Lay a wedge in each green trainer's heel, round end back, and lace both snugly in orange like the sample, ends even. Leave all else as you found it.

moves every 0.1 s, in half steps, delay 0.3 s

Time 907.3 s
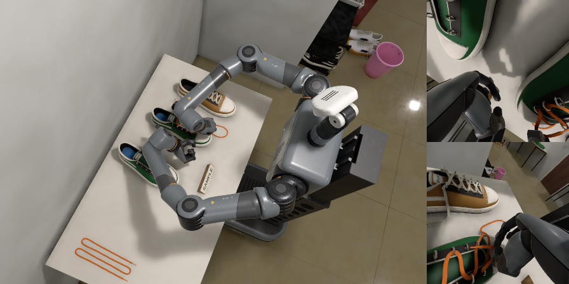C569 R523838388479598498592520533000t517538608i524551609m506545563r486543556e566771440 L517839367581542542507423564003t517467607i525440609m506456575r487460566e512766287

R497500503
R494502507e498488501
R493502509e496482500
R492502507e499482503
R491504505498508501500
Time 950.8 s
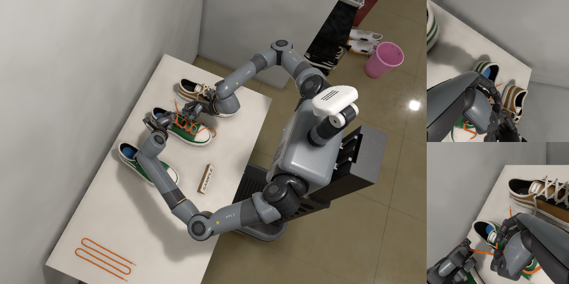C569 R502822398416532456490571570004t517532607i525561609m506544575r487540567e607792462 L491815396562514577548415477000t517460608i524450609m506455564r486457556e524795280

hold
hold
hold
R488502492
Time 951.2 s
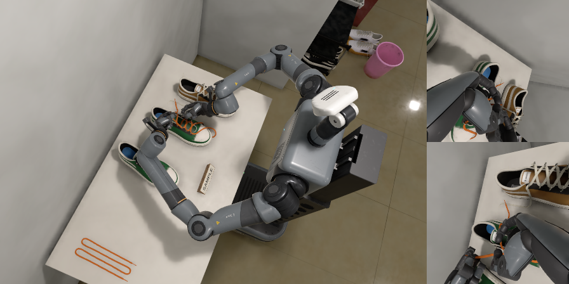C569 R501822398413527460495578563004t517532607i525561609m506544575r487540567e607795460 L491815396562514577548415477000t517460608i524450609m506455564r486457556e524795280

R474506482
R469510480
R471510481
R475508484
R479506489
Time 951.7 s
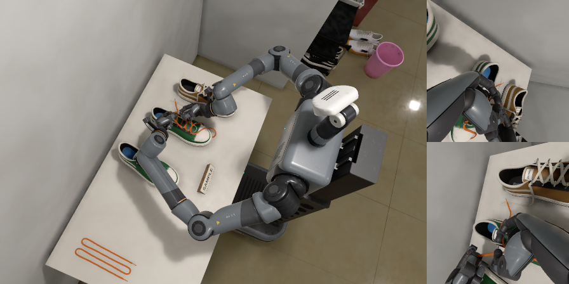C569 R498823396413527459495578563004t517532607i525561609m506544575r487540567e603797458 L491815396562514577548415477000t517460608i524450609m506455564r486457556e524795280

R486502492
hold
hold
hold
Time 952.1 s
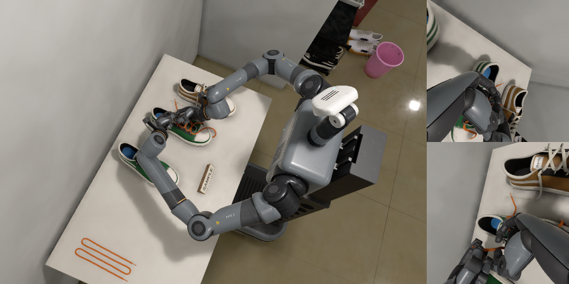C569 R492825393413527459495577563004t517532607i525561609m506544575r487540567e598798455 L491815396562514577548415477000t517460608i524450609m506455564r486457556e524795280

hold
Rt500504500i500497500
Rt500506500i499495500
hold
Ri499495500
Rt500502500i499495500
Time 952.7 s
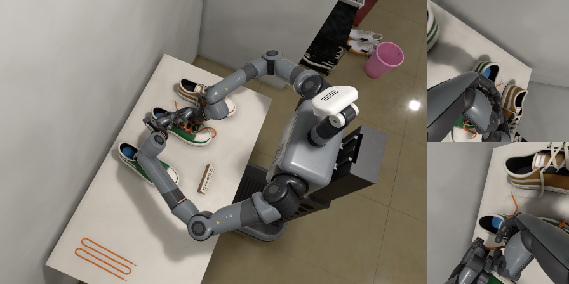C569 R492824393413527459495577563001t517534607i525560609m506544575r487540567e598798455 L491815396562514577548415477000t517460608i524450609m506455564r486457556e524795280

Rt500502500i499495500
Rt500503500i499495499
R502504499t500504500i499495499
R504506499i499495498
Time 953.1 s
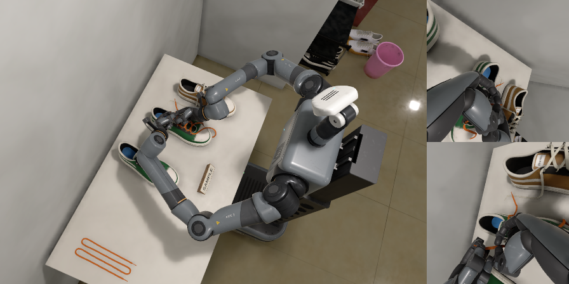C569 R492824393413527459495577563000t517538607i524553609m506544575r487540567e598798455 L491815396562514577548415477000t517460608i524450609m506455564r486457556e524795280

Rt500501499i500498498
Rt501504497i500495496m500500498r500500499
R499502498t501506497i500494496m500500497r500500497
hold
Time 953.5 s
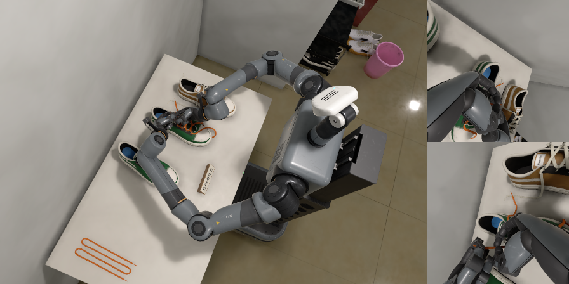C569 R492825392413527459495577563000t517539609i524551610m506544575r487540567e598798455 L491815396562514577548415477000t517460608i524450609m506455564r486457556e524795279

Rm500500497r500500497
Rm500500497r500500497 Lt501499498i500501498m500500502r500501502
Rm500500497r500500497 Lt501504500i501494500m500501507r500501505
Rm500500497r500500497 Lt501508500i501490500m500500508r500500507
Rm500500497r500500497 Lt501508501i501490501r500500507
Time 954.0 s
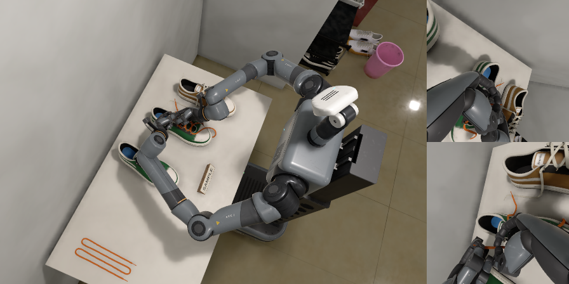C569 R492825392413527459495577563000t517539608i524551610m506544570r487540562e598798455 L491815396562514578548415477000t517460607i524450608m506455565r487458557e524795279

Rm500500497 Lm500500505r500501505
Rm500500497r500501498 Li500498500r500502504
Rm500500497r500501498 Lr500501502
L499500496m500500501
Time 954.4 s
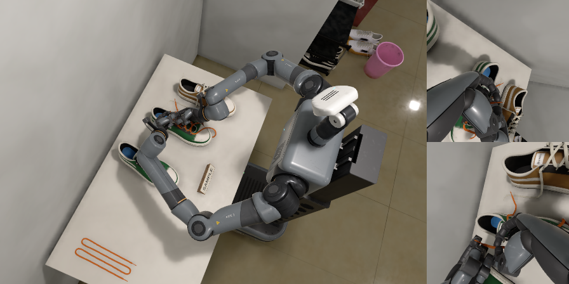C569 R492825392413527459495577563000t517539608i524551610m506544567r487540559e598798455 L491815396562514578548416477003t518467608i525440609m506456572r487459565e524795280

Rm500501498r500501499 L492500484497500499500
R503500501499502498500 L487502466492502497500
R514500497500516483500r500502499 L494510451479502489500t500499500
R524502495500532468500 L508518443464502484500
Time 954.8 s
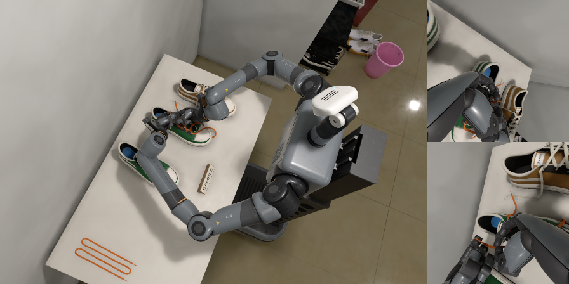C569 R492825392413527459495578563000t517539608i524551610m506544564r487541557e598798455 L490815395562514577548415477004t518468608i525439609m506456575r487460567e524794279

R527502492501538459500e435490465 L519524439453504479500
R527502492500540457500e425464471 L524530439448504475500
R528504494500540457500e422444475 L527536449447504473500
R526506496500540457500e425438473 L533540459445506474500
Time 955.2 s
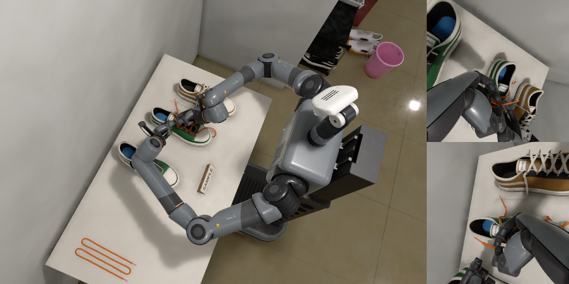C569 R497827392414544476522576561000t517539608i524551610m506545563r486543556e590798450 L491819383565525572538407498003t518468608i525439609m506456575r487460567e521788275

R525508497500540457500e432442468 L539542474445506474500
R525510497500542455500e441448465 L541544489445506474500
R525514499500540455500e450450464 L543548494445506474500
R523516500500540457500e456454463 L541546495448504477500
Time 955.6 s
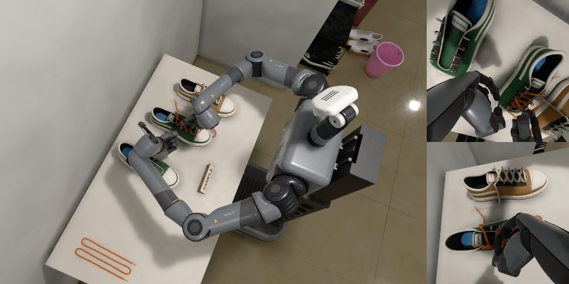C569 R503829391428569499560563548000t517539608i524551610m506545563r486543556e575786444 L498828373573537557520408535003t518467608i525439609m506456575r487460567e517782280

R522518500500540457500e462462463 L525528497467502487500
R519516499499538460500e469470465 L508508499
R512508498500522477500e481480478
hold
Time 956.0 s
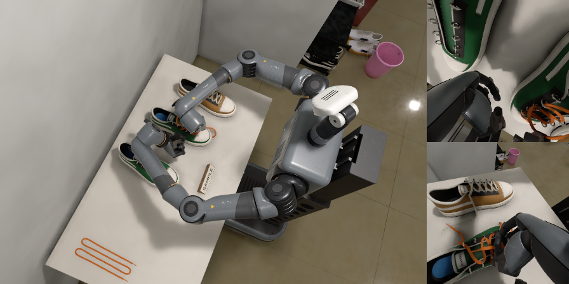C569 R510834392461590518591535522000t517539608i524551610m506545563r486543556e565777437 L506837372581542541507424564003t518467608i525439609m506456575r487460567e515783293

hold
R501500502500500500500
hold
hold
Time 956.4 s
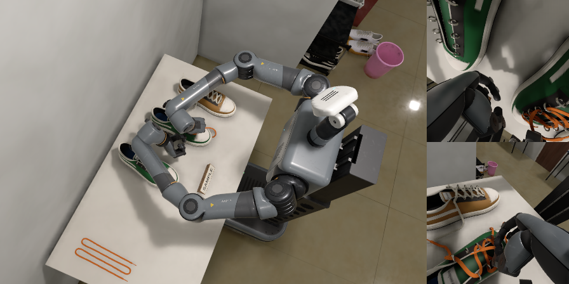C569 R511834391468593520594529516000t517539608i524551610m506545563r486543556e563774434 L506837371581543541508424564003t518467608i525439609m506456575r487460567e515783293

R500494496
R502488495e495488498
Re496486500
hold
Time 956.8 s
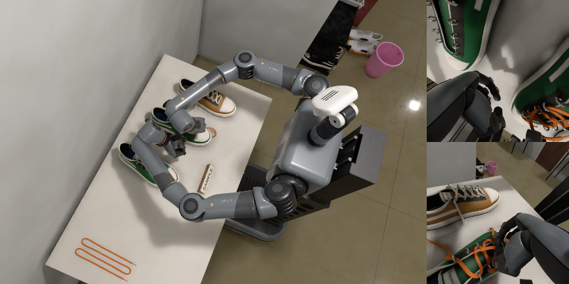C569 R511834391468593520594529516000t517539608i524551610m506545563r486543556e562774434 L506837371581543541508424564003t518467608i525439609m506456575r487460567e515783293

R500500500
hold
hold
R500494496
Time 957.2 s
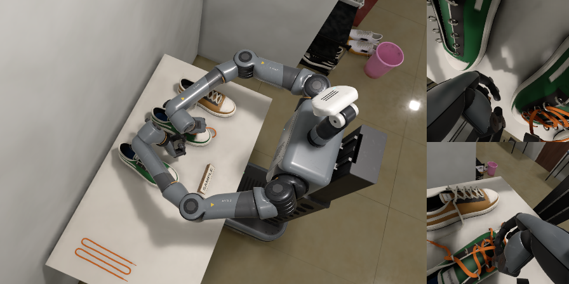C569 R511833391468593520594529516000t517539608i524551610m506545563r486543556e562772434 L506837372581543541508424564003t518467608i525439609m506456575r487460567e515783293

R502490493e497488499
R502492495
hold
R500500500
hold
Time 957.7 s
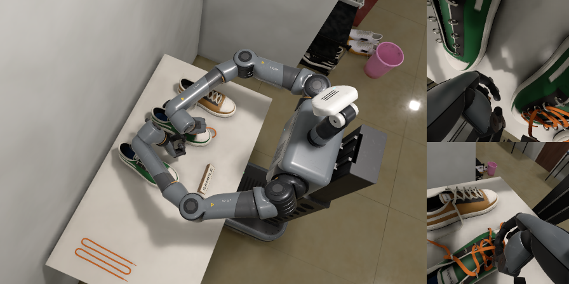C569 R511831390468593520594529516000t517539608i524551610m506545563r486543556e561770433 L506837371581543541508424564003t518467608i525439609m506456575r487460567e515782293

R500502500
R504510505e499494503
R506522510e501486508
R508526514e502482510 L500500500
R508524514e500488506
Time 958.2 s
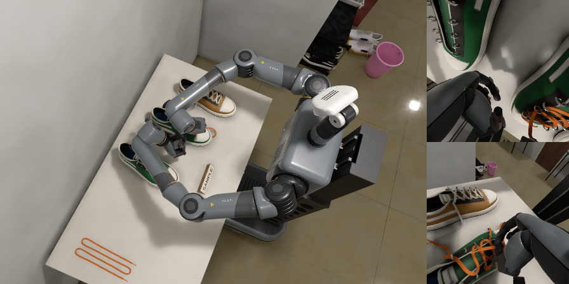C569 R511832390468593520594529516000t517539608i524551610m506545563r486543556e561770434 L506837372581543541508424564003t518467608i525439609m506456575r487460567e515783293

R505514509e502492506
R501504502
R500500500
hold
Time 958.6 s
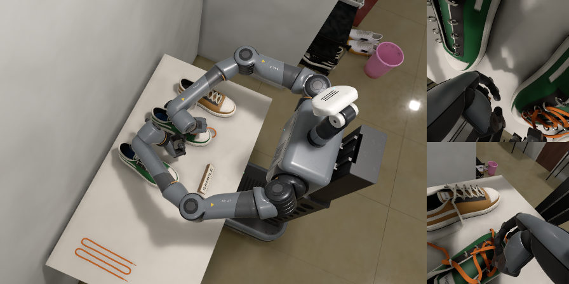C569 R513837393468593520594529516000t517539608i524551610m506545563r486543556e562767435 L506837372581543541508424564003t518467608i525439609m506456575r487460567e515783293

hold
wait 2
R499492503486502486500
R497486503475502473500e500504500
R497490503481500479500e500496500
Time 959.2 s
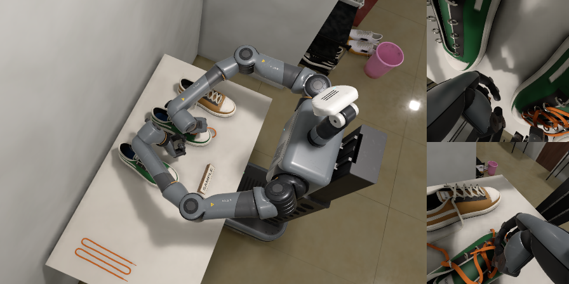C569 R513837393468593520594529516000t517539608i524551610m506545563r486543556e562767435 L506837372581543541508424564003t518467608i525439609m506456575r487460567e515783293

hold
hold
hold
hold
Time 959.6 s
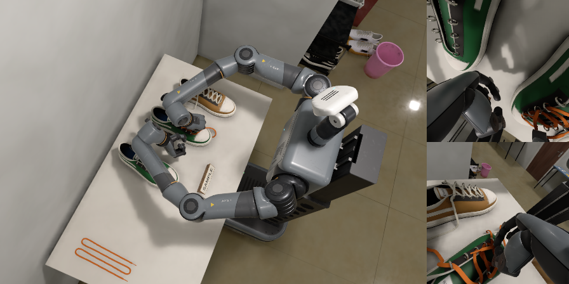C569 R512836393480598509597518513000t517539608i524551610m506545563r486543556e562767435 L506837372581543541508424564003t518467608i525439609m506456575r487460567e515783293

R495500504
R490502508
R490502508
R490502506
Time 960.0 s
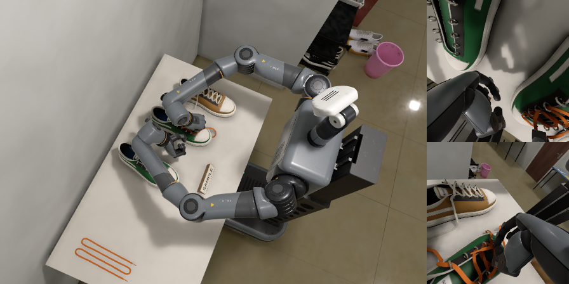C569 R513835393480598509597519513000t517539608i524551610m506545563r486543556e562767435 L506837371581543541508424564003t518467608i525439609m506456575r487460567e515783293

R489504504497508499500
R486506503496518500500
R486508501493526498500
R485508499490534497500
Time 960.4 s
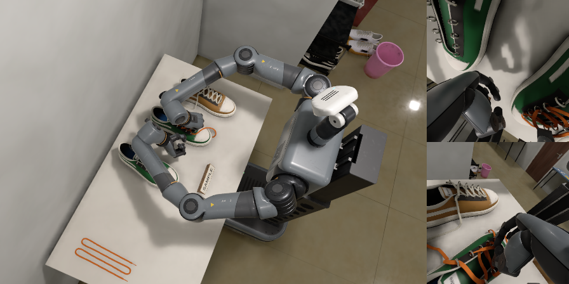C569 R510836395481598509598518510000t517539608i524551610m506545563r486543556e561768434 L506837371581543541508424564003t518467608i525439609m506456575r487460567e515783293

R484506498491538499500
R486504501493540498500
R485500506495540498500
R486498508496536500500
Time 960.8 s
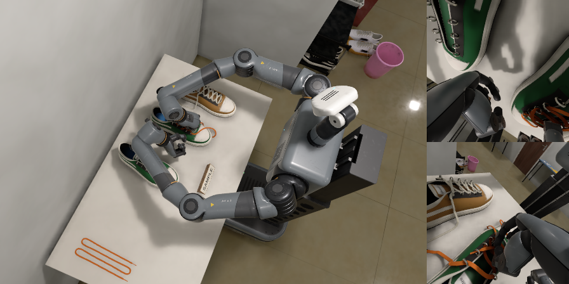C569 R507838395484598507598517489000t517539608i524551610m506545563r486543556e561771433 L506837371581543541508424564003t518467608i525439609m506456575r487460567e515783293

R487496511498530501500
R491494514498524501500
R495496508500514500500
R497498503
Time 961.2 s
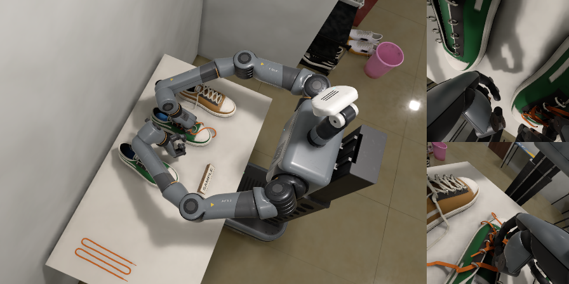C569 R504838396487599507591515462000t517539608i524551610m506545563r486543556e562773434 L506837371581543541508424564003t518467608i525439609m506456575r487460567e515783293

hold
hold
hold
Lt500498500i500503500
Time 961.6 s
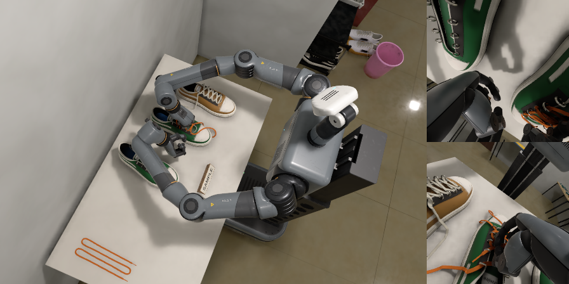C569 R503837398488599509588515454000t517539608i524551610m506545563r486543556e562773434 L506837371581543541508424564003t518467608i525439609m506456575r487460567e515783293

Rt501503498i500498497m500499503r500499502 Lt500496500i500505500
Rt500498499i500504499m500498507r500497506 Lt500496500
Rt500494499i501509499m500499507r500499506 Lt500496500i500505500
Rt500493500i501509500m500500506r500498507 Lt500497500i500505500
Rm500501506r500500506 Lt500497500i500505500
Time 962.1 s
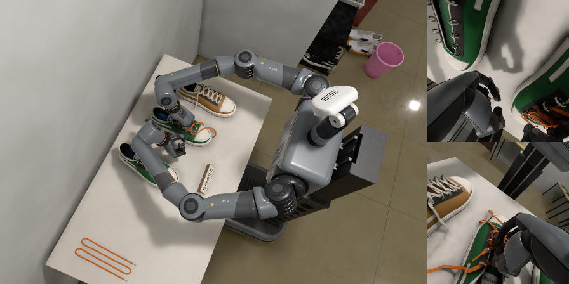C569 R503837398488599508588515454000t517539608i524552609m506544565r486542557e562773434 L506837372581543541508424564000t518465608i525443609m506456575r487460567e515783293

Ri500502500r500499504 Lt500496500
Rm500500503 Lt500496500
R500496500498500501500 L501498502501504504500t500498498i500503498m500500499r500500499
R500478504496500501500 L497492514506520521500t500498498m500500497r500500497
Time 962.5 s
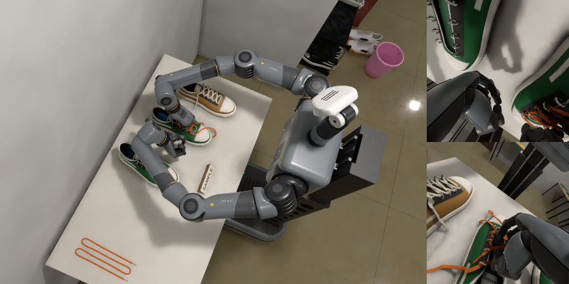C569 R503837398488599508588515454003t517533607i525561609m506544573r487540566e562773434 L506837372581543541508424564000t518462608i524448609m506456575r487460567e515783293

R498462511491498505500 L493484526512538542500i500504498
R497462525478494515500 L493478531516546552500m500500497r500500497
R497474536466490522500 L493478533517546554500m500500497r500500498
R494484541458488525500 L495478532517546554500r500499498
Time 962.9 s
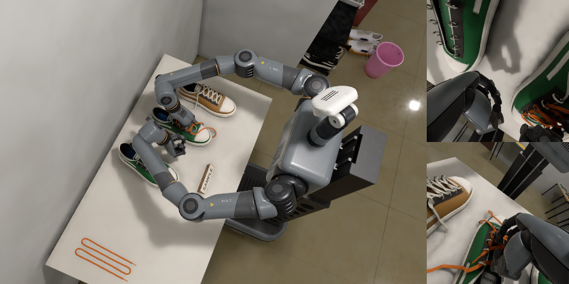C569 R502834398487599506588515454004t517532607i525561609m506544575r487540567e563771437 L506836373579550535522423560000t517460607i524449608m506456573r487460565e514779294

R492486542454486526500 L494478530515548556500i500502499m500500498e494472496
R492486542454486526500 L494480528515546554500
R493488537458488525500 L496482529517546554500r500500499
R494494524474494516500 L497488531517546554500
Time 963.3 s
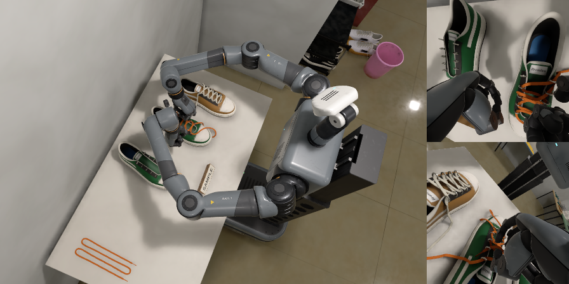C569 R501828405471594480588518457004t517532607i525561609m506544575r487540567e573774449 L504832379562576517569436534000t517461607i524450609m506456570r487459562e512772294

L500498532517546554500
L502508533517546554500
L505516535516546552500
L505520535515544550500
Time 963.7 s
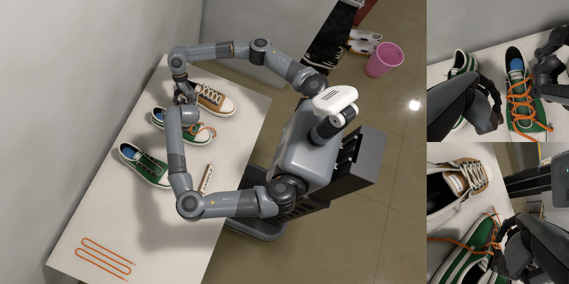C569 R499826411460580456588521458004t517532607i525561609m506544575r487540567e579777453 L502830386531594510595469498000t517461607i524450609m506456569r487459561e511767292

L504524533515540545500
L500530523511524528500
L497536510504508511500
L489526504t501495498i500504498m500500499
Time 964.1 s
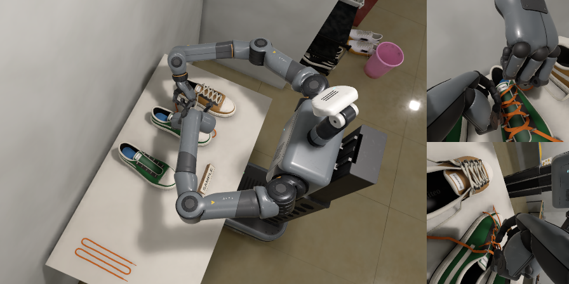C569 R499826410460580456588521458004t517532607i525561609m506544575r487540567e579777453 L501834395494598518591512461000t517461607i524450609m506456569r487459561e512767291

L484512504m500500497r500499498
L480502503r500500497
L480498503m500500497r500499497
L488496502m500499498r500499498
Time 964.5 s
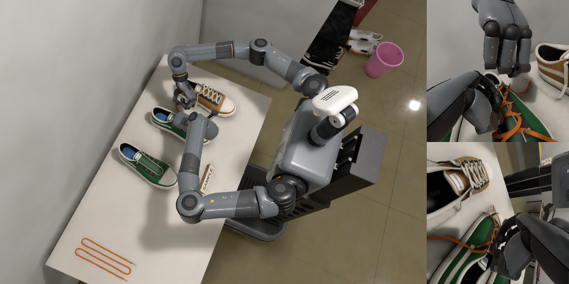C569 R499826410460581456588521458004t517532607i525561609m506544575r487540567e579777453 L499839397490598520589518457000t517460607i524450609m506456568r487459561e512770292

Lm500499498r500499498
hold
Lm500500499
hold
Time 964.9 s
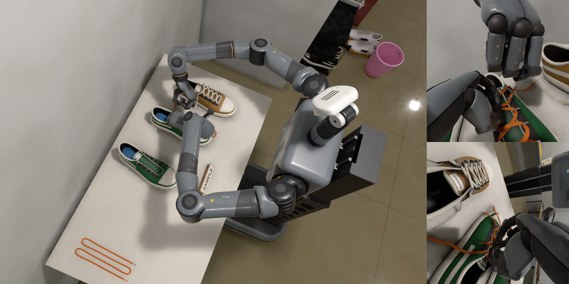C569 R499826410460581456588521458004t517532607i525561609m506544575r487540567e579777453 L497839397490598520589517458000t517460607i524450609m506455565r486457557e512770292

hold
hold
hold
hold
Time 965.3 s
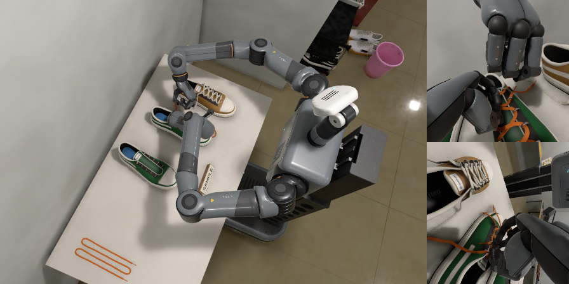C569 R499826410460581456588521458004t517532607i525561609m506544575r487540567e579777453 L497839397490598520589517458000t517460607i524450609m506455564r486457557e512770292

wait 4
R505518496510504494500
R508536493520508486500
R505542490520508486500
R501538491517508489500
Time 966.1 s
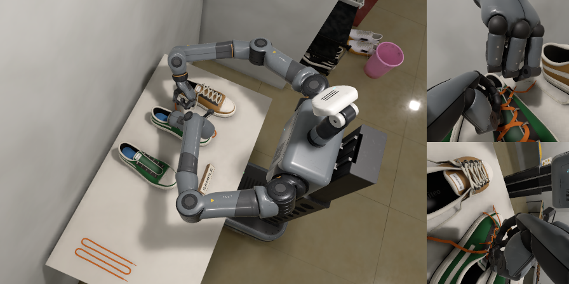C569 R499828410461583459588520458004t517532607i525561609m506544575r487540567e579777453 L497839397490598520589517458000t517460607i524450609m506455564r486457556e512770292

R497530493
R493524494503502497500
R493520494
R495516493
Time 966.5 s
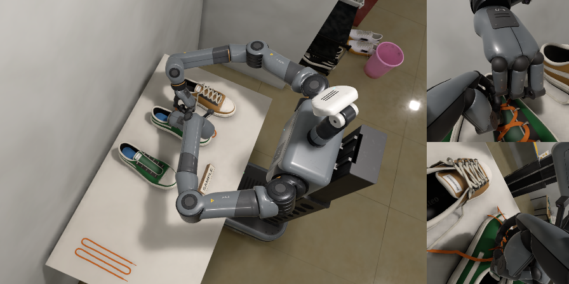C569 R500836409467590471588518455004t517532607i525561609m506544575r487540567e575778449 L497839397490598520589517458000t517460607i524450609m506455564r486457556e512770292

hold
R499502498
hold
hold
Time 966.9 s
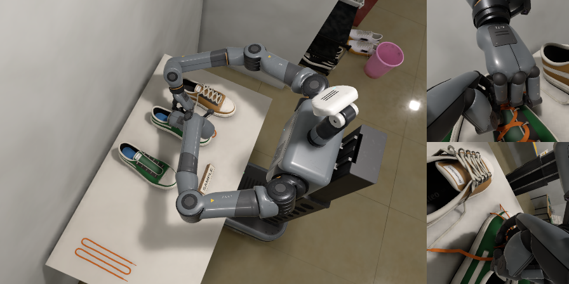C569 R499839407467590471588517455004t517532607i525561609m506544575r487540567e574779447 L497839397490598520589517458000t517460607i524450609m506455564r486457556e512770292

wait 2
Rt500503500i500498500
Rt500505500i499495500
Rt500505500
Rt500504500i499495500
Rt500503500i499495500
Rt500503500i499495500
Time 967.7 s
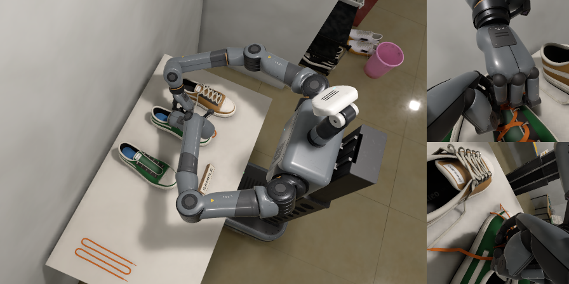C569 R499839408467590471588517455000t517536607i525557609m506544575r487540567e574779447 L497839397490598520589517458000t517460607i524450609m506455564r486457556e512770292

Rt500503500i499495500 L499496498
Rt500504500i499495499 L500482496502500499500
R501498502501498502500t500505499i499495498 L505466492503496497500
R502492506499492509500t500503499i500498499 L513466489510488492500
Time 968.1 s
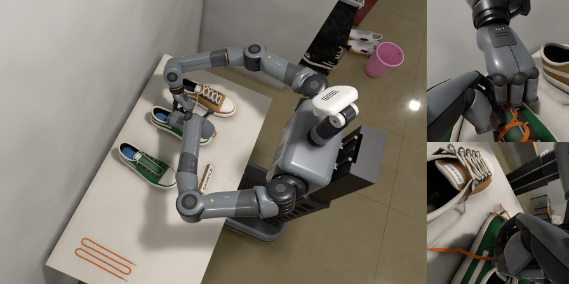C569 R499839408467590471588517455000t517538608i524552610m506544575r487540567e574779447 L497838397490598520589517458000t517460607i524450609m506455564r486457556e512769292

R504484509499484520500t501503498i500497498m500500499 L521472488516482487500
R501484514501474530500t501505497i500495496m500500497r500500497 L527480485521476483500
R498484516500466539500i500494496 L528482485527470481500
R495486515499462541500m500500497r500500497 L530486484528468478500
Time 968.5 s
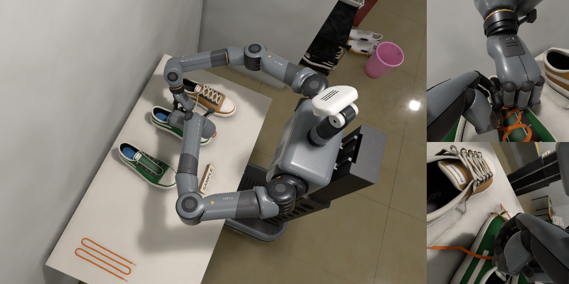C569 R499838408464588470589522459000t517539608i524551610m506544575r487540567e576778450 L499833395493597525592516464000t517460607i524450609m506455564r486457556e512768288

R494486513500460543500m500500497r500500497 L531488486526472479500
R492484512500460545500m500500497r500500497 L518494491516482487500
R491482510500460545500m500500497r500500497 L506498498t501498499i500502499
R492480507500460543500m500500497r500500497 Lm500500502r500500502
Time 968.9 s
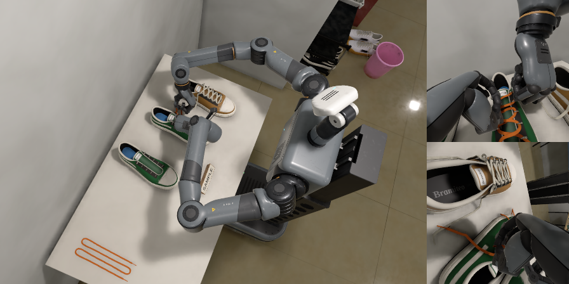C569 R498835411450576459586547482000t517540607i524549608m506544572r487540563e583777456 L505829393500591542599506487000t517460607i524450609m506455564r486457556e514772282

R492480507500460543500m500500497 Lt501499499i500501499m500501503r500501503
R491478504500460545500m500500497r500501497 Lm500501503r500501503
R491478499500460545500m500500497 Lm500500503r500501502
R490478497500460545500m500500497 Lt500498499m500500502r500500502
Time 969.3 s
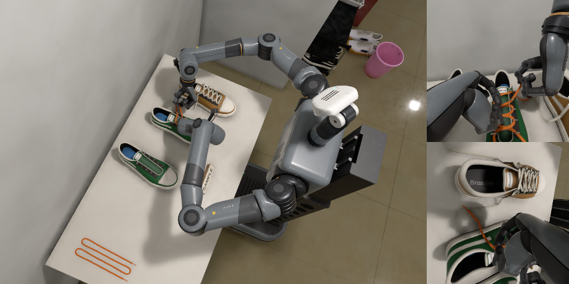C569 R496830413442558443568573506000t517540607i524549608m506544568r487540560e591777461 L507828392501588547600503492000t517460607i524450609m506455565r486458557e514772282

R490478497500460543500m500501498r500501499 Lr500500501
R489478494500460543500 Lr500500501
R489478494498460546500r500502499
R488478492498460546500
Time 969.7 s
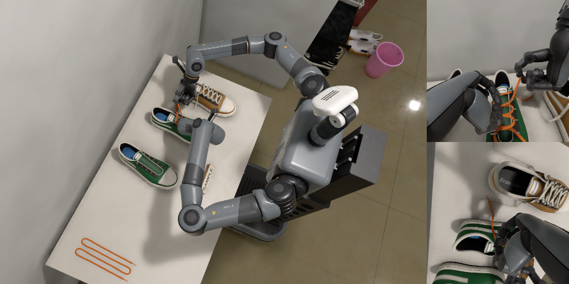C569 R493824412447537424531592524000t517540607i524549608m506544564r487541557e597779464 L507828392501588547600503492000t517461607i524450609m506456568r487458561e514772282

R489480489500460545500
R489480487500460545500
R486480486500460545500
R485480484500460545500
